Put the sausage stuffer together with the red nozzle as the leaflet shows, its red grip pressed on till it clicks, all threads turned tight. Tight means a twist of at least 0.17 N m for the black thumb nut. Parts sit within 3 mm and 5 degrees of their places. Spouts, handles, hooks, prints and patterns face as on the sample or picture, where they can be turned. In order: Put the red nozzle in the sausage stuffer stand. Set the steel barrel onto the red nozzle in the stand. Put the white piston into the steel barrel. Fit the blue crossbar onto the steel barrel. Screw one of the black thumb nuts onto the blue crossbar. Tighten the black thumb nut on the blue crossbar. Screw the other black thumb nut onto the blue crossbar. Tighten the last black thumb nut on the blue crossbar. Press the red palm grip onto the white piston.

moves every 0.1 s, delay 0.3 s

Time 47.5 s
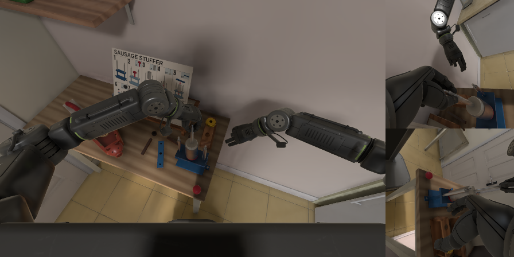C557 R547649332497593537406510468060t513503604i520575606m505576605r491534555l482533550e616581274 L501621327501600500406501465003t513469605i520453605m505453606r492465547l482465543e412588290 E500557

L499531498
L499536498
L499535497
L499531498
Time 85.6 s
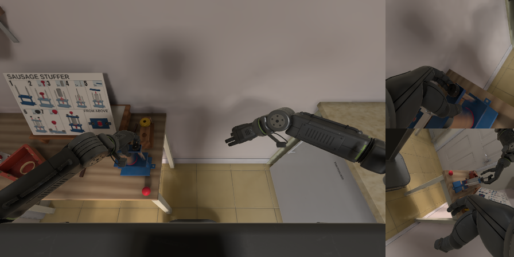C557 R547649332497593537406510468060t513503604i520575606m505576605r491534555l482533550e616581274 L447642318499600501470500405040t513485605i519432606m504434606r491466555l482467550e389594239 E500557

L464499504
L476499485
L498500473t493496499
L524500479t498498500
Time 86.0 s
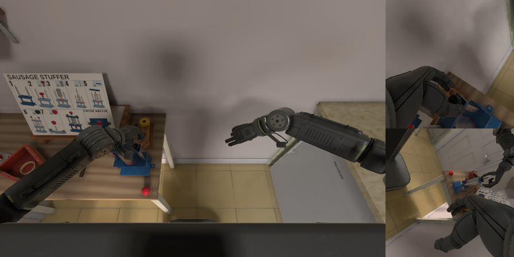C557 R547649332497593537406510468060t513503604i520575606m505576605r491534555l482533550e615581274 L447642323500600500469500405039t519488605i520437606m505436606r491466555l482467550e391599244 E500557

L537499494
L526499512
L505499523
L478499518
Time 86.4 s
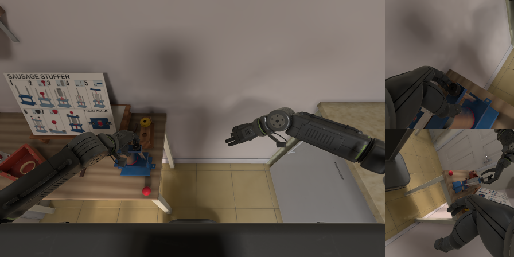C557 R548649332497593537406510468060t513503604i520575606m505576605r491534555l482533550e617581274 L447642318500600501470500405038t512485605i519432606m504436606r491466555l482467550e390594239 E500557

L464499503
L475500485t496497499
L498500474t494496499
L524500479t499499500
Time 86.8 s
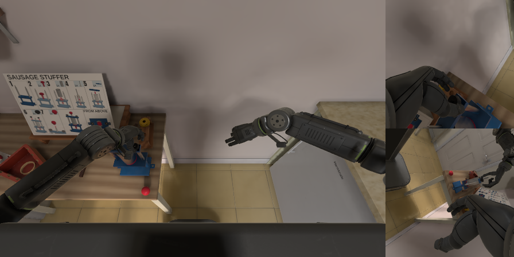C557 R547649332497593537406510468060t513503604i520575606m505576605r491534555l482533550e615581274 L447642323500600500469500405039t518488605i520437606m505436606r491466555l482467550e391599244 E500557

L537499494
L526499512
L507498522m501501500
L485498515500500500500m501500500
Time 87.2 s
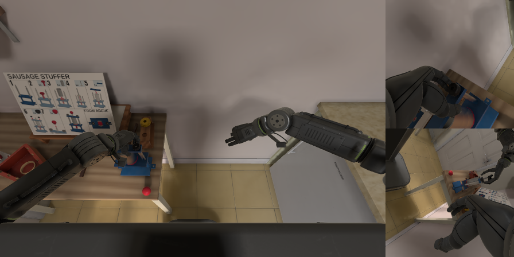C557 R548649332497593537406510468060t513503604i520575606m505576605r491534555l482533550e617581274 L447642318500600501470500405038t512484605i519432606m505436606r491466555l482467550e390595239 E500557

L475499501
L478500494t497498499
Lt494497499
Lt498499500
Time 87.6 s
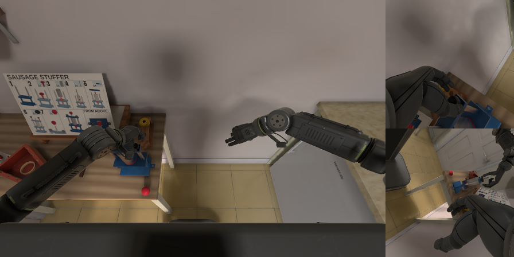C557 R547649332497593537406510468060t513503604i520575606m505576605r491534555l482533550e615581274 L448641323500600500469500405038t517487605i520437606m505436606r491466555l482467550e392599244 E500557

hold
L501499498t501500500
hold
L503500497t501494500i500506500m500506500
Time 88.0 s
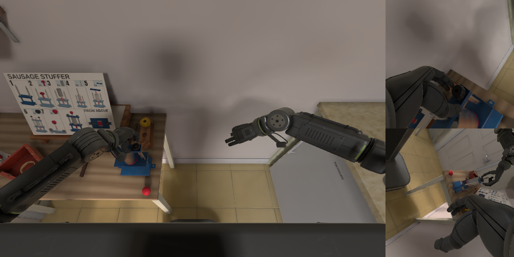C557 R547649332497593537406510468060t513503604i520575606m505576605r491534555l482533550e616581274 L445642322500600500470500405036t512485605i520437606m506436606r491466555l482467550e390595241 E500557

L508501496t500495500
L510501496t500495500i500506500m500506500
L508500497t500495500i500501500m500506500
Lt500495500m500506500
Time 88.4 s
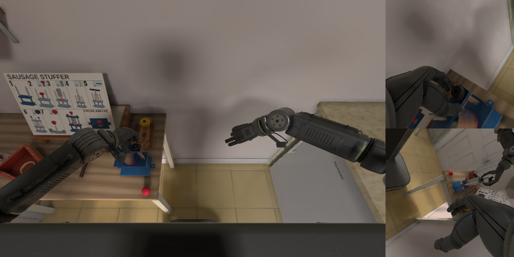C557 R547649332497593537406510468060t513503604i520575606m505576605r491534555l482533550e616581274 L445642321500600500470500405030t513482605i520440606m506439606r491466555l482467550e389595241 E500557

Lt501500500m500506500
L501500498500502500500t502488496i499508498m499506497r500500499l501500499
L501500498500505500500t504475491i498514496m499512494r500500497l501500498
L501500498500510500500t505466485i498518494m499516491
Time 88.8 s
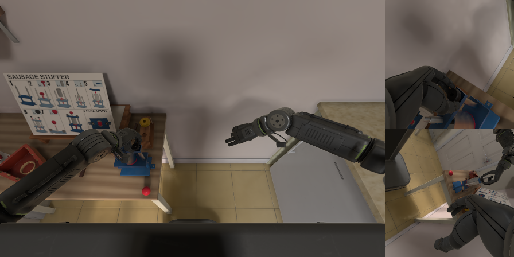C557 R547649332497593537406510468060t513503604i520575606m505576605r491534555l482533550e616581274 L447642321500600500470500405023t511479605i520442606m506444606r491466555l482467550e391597241 E500557

L501500498500516500500l501500498
L501499498500521500500r500500498l501500498
L502499498500523499500i497518494r500500498
L502499498500524499500r500500498l500500498
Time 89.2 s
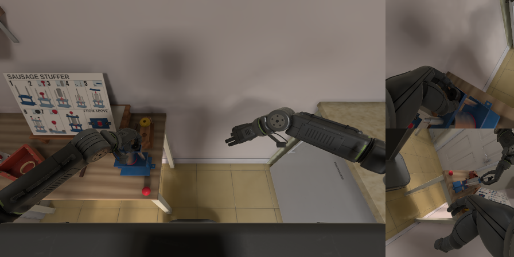C557 R547649332497593537406510468060t513503604i520575606m505576605r491534555l482533550e616581274 L447642321500600500463500407019t511476604i520444605m504446605r492466553l482467548e390596241 E500557

L502499498500524499500
L502499497500524500500t501468485i498519493m501513494r500500498l500500498
L503499497500524500500
L503499497500521500500t497469486i498520493r500499498l500499498
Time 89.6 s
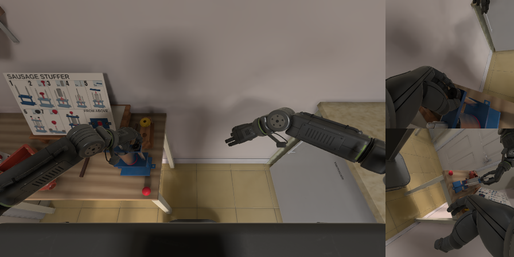C557 R547649332497593537406510468060t513503604i520575606m505576605r491534555l482533550e616581274 L447642321500600500441500419018t516476604i519443606m504448604r492466551l482467546e387590244 E500557

L503499496500517500500
L503499496500513500500
L503499496500511500500t494468485m499512494r500499499l500499499
L503499496500510500500
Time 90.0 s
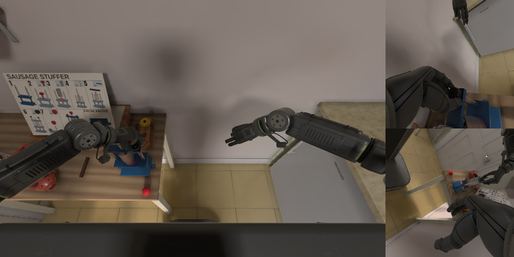C557 R547649332497593537406510468060t513503604i520575606m505576605r491534555l482533550e616580273 L447642321500600500423500436018t518476604i518443605m505448604r492466549l482466544e385586247 E500557

L503499496500509499500
L502499496499509500500t493469485i500520493r500499499
L502499496499509500500
L502499496500509500500t492469485
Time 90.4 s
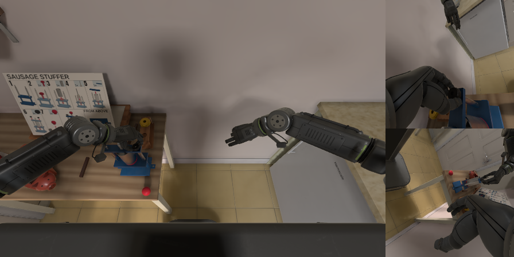C557 R547649332497593537406510468060t513503604i520575606m505576605r491534555l482533550e616580273 L447642321500600500416500445018t518476604i518443606m503448604r492465548l482465543e385586249 E500557

L502499496500509500500
L502499496500509500500t491469485
L502499496500509500500
L502499496500509500500t490469485i498519493
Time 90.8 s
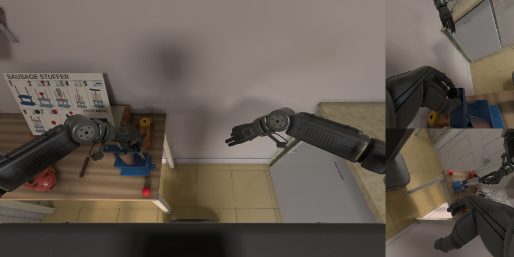C557 R547649332497593537406510468060t513503604i520575606m505576605r491534555l482533550e616580273 L447642320500600500412500453018t517476604i520443606m503448604r492464547l482465543e385586250 E500557

L502499496500509500500
L501499498500499500500
hold
hold
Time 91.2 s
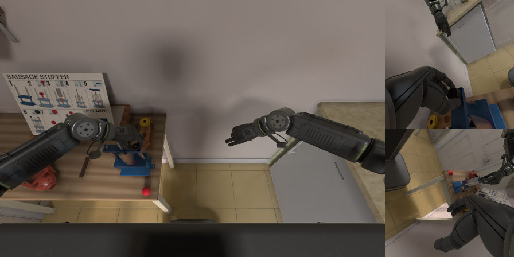C557 R547649332497593537406510468060t513503604i520575606m505576605r491534555l482533550e616580273 L447642321500600500408500460018t517476604i520443606m503448604r492464547l482465543e385586251 E500557

hold
hold
L502498497t496479492i498514496m502510496
L503497496t497493498i500504499m501503499
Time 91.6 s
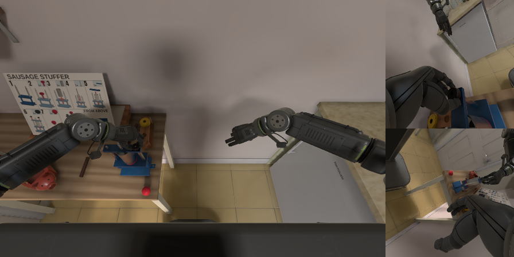C557 R547649332497593537406510468060t513503604i520575606m505576605r491534555l482533550e616580274 L447642321500600500409500458018t516476604i520443606m503448605r492464547l482465543e385586252 E500557

Lt500501500i500499500m500499500
L503498496t499501500i500499500m499499500
Lt498501500i500498500m499498500
Lt498501500i500497500m500497500
Lt498506500i500494500m500493500r500500501l500500501
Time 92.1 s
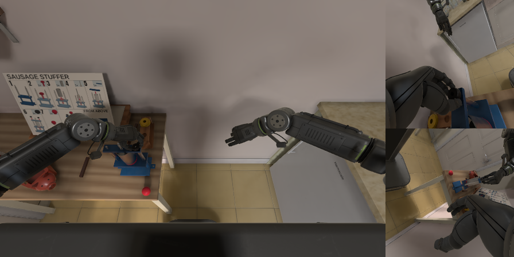C557 R547649332497593537406510468060t513503604i520575606m505576605r491534555l482533550e616580273 L448642320500600500409500458020t517478604i520442606m503447605r492464547l482465543e385586251 E500557

Lt497508500m502490500r500501503l500501503
Lt498506500i500498500m503492500
L500500499t498502500m502496500r500501505l501501504
Lm501500500l500500503
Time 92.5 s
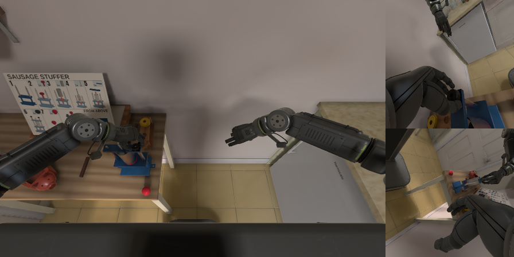C557 R547649332497593537406510468060t513503604i520575606m505576605r491534555l482533550e616580274 L448642320500600500409500458027t515480605i520438606m502443605r492464547l482465543e385586252 E500557

hold
L500495499t500499500r500500502l500500501
L500487499l500500501
L504482498501499500500r500500502
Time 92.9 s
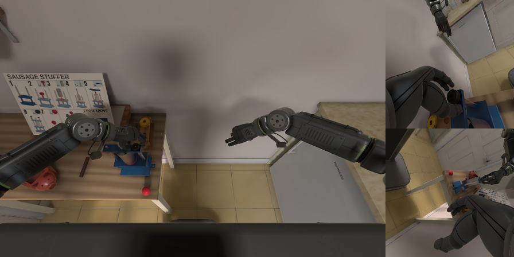C557 R547649332497593537406510468060t513503604i520575606m505576605r491534555l482533550e616581274 L448642320500600500409500458037t513486605i520436606m505436605r492466552l482466547e385586252 E500557

L511482495503498499500l500500501
L523489491505495497500r500501501l501501501
L538497487508492495500
L550505485511489492500
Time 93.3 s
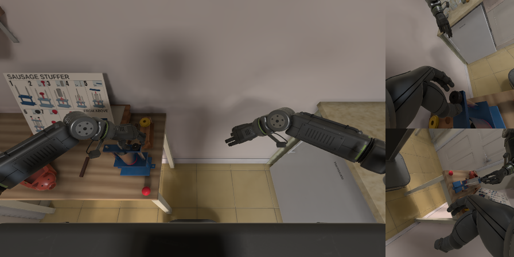C557 R547649332497593537406510468060t513503604i520575606m505576605r491534555l482533550e616581274 L448639320500600500409500458036t513485605i520436606m505436605r492466554l482466549e385585252 E500557

L557510484513487490500
L559513485514486489500
L559516485513486488500
L558519487513487488500
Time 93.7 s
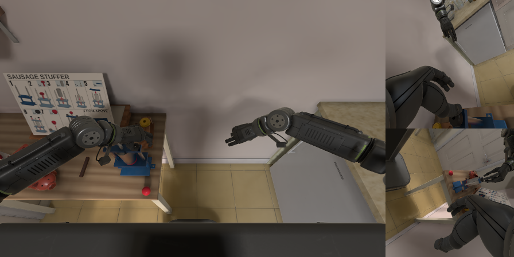C557 R547649332497593537406510468060t513503604i520575606m505576605r491534555l482533550e616581274 L458637318504600508413507452036t513485605i520436606m505436605r492466555l482467550e386588250 E500557

L557521488511488489500
L550521490509491492500
L539517492
L525512495
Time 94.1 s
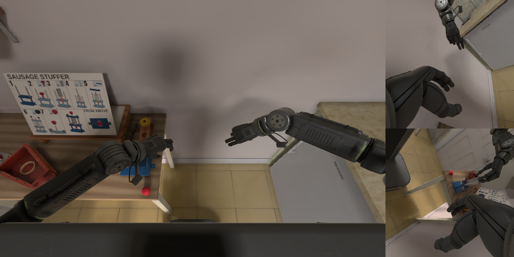C557 R547649332497593537406510468060t513503604i520575606m505576605r491534555l482533550e616581274 L478642314514596524423526441036t513485605i520436606m505436605r492466555l482467550e398605241 E500557

L513506498
hold
hold
L499500498
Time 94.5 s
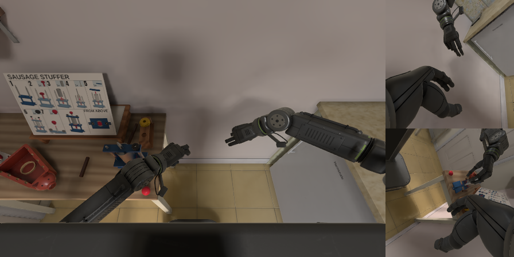C557 R547649333497593537406510468060t513503604i520575606m505576605r491534555l482533550e615581274 L492648313518593533430536438036t513485605i520436606m505436605r492466555l482467550e413616233 E500557

hold
hold
B504495500
B512487500
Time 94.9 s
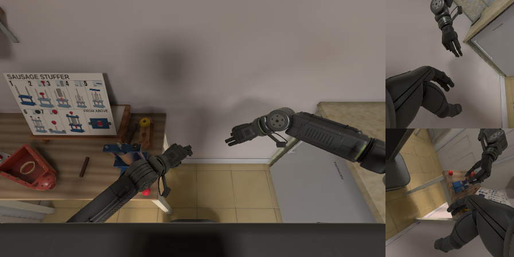C557 R547649332497593537406510468060t513503604i520575606m505576605r491534555l482533550e616581274 L494649312518593533430536438036t513485605i520436606m505436605r492466555l482467550e415617233 E500557

L501500501500499500500 B521478500
B529470500
B535463500
B540457500
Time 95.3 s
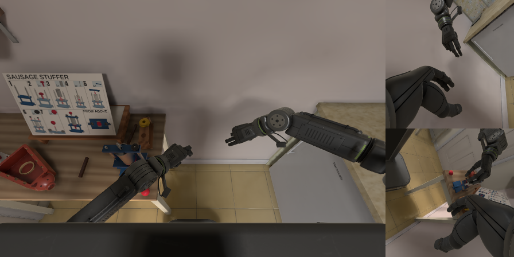C556 R548648333498593537406510468060t513503604i520575606m505576605r491534555l482533550e617581276 L494649313519592533430536438036t513485605i520436606m505436605r492466555l482467550e416617235 E500557

B543453500
B545452500
B545453500
B543455500
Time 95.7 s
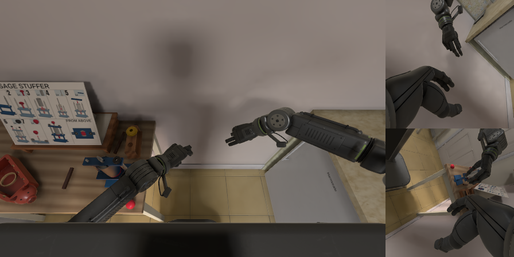C557 R547649333497593537406510468060t513503604i520575606m505576605r491534555l482533550e616581274 L494649313518593533431536437036t513485605i520436606m505436605r492466555l482467550e415617233 E500557

B539458500
B534463500
B527471500
B520479500
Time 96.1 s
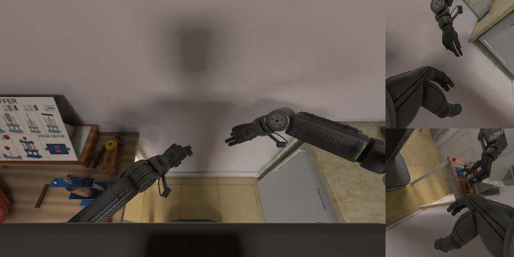C557 R547649332497593537406510468060t513503604i520575606m505576605r491534555l482533550e615581274 L493649312518593533431536437036t513485605i520436606m505436605r492466555l482467550e414617232 E500557

B511488500
hold
hold
hold
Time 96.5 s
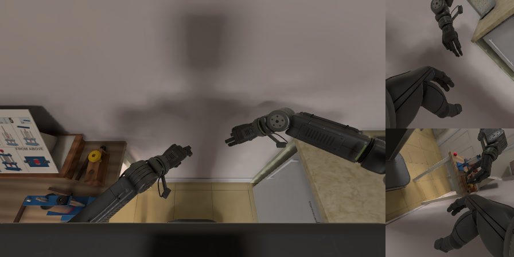C557 R546649332497593537406509468060t513503604i520575606m505576605r491534555l482533550e614580273 L493649311518593533431536437036t513485605i520436606m505436605r492466555l482467550e413617231 E500557

hold
hold
L492500504499497499500i500501500
L480500506497494498500
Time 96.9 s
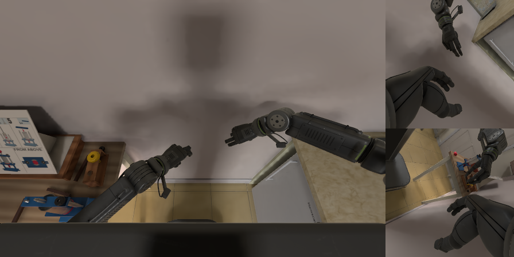C557 R547649332497593537406510468060t513503604i520575606m505576605r491534555l482533550e616581274 L494649312518593533431536437036t513485605i520436606m505436605r492466555l482467550e415617233 E500557

L462499510495489497500
L449499514494484496500
L442499517493480496500
L441499518494478497500
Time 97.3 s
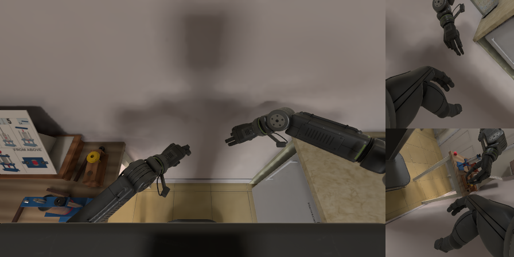C557 R547649332497593537406510468060t513503604i520575606m505576605r491534555l482533550e615581274 L491649313518593532433536435036t513485605i520437606m505436605r492466555l482467550e413617232 E500557

L442499517495476498500
L444499515496476499500
L446499514497475499500
L447499513498475499500
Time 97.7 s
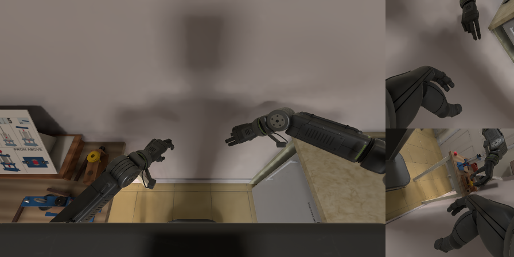C557 R547649332497593537406510468060t513503604i520575606m505576605r491534555l482533550e616581274 L474649318517594529449533421036t513485605i520437606m505436605r492466555l482467550e409613229 E500557

L448499513497475499500
L449499512496476499500
L449499512495476499500
L450500512495476498500
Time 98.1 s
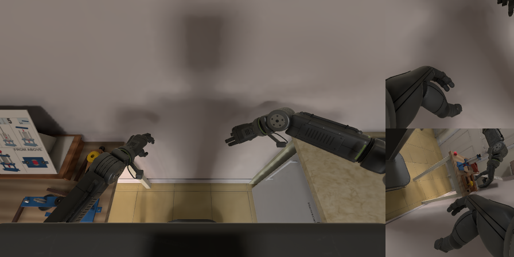C557 R547649332497593537406510468060t513503604i520575606m505576605r491534555l482533550e616581274 L456648323511595529473531409036t513485605i520437606m505436605r492466555l482467550e409613223 E500557

L450500511495475498500
L451500511496475498500
L451503511495475499500
L452506511495476499500
